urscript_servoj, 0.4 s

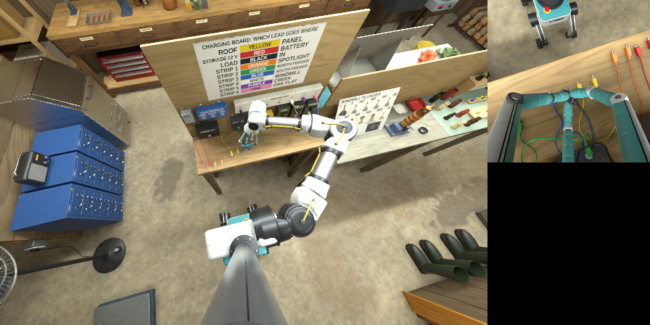R joints 102 50 -105 116 102 -72 20, 510 -148 131, -7 21 -98, 74 67 9, 5, tips 0 -6 196, 9 4 198, -11 5 198. Torso joints 427. Base. Camera 39 -23 1047, 36 -9 -93, -24 -97 0
servoj([1.7768, 0.8766, -1.8359, 2.0306, 1.7864, -1.2614, 0.3556])
rq_move(247)
set_thumb([0.000, -0.006, 0.196])
set_index([0.009, 0.004, 0.198])
set_middle([-0.011, 0.005, 0.198])
set_torso([0.427])
set_base([0.000, 0.000, 0.0000])

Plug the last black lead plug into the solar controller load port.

servoj([1.8263, 0.8193, -1.8737, 2.1870, 1.3600, -1.1885, -0.2715])
rq_move(237)
set_thumb([0.000, -0.004, 0.196])
set_index([-0.018, 0.000, 0.187])
set_middle([0.016, 0.000, 0.187])
set_torso([0.428])
set_base([0.000, 0.000, -0.0001])
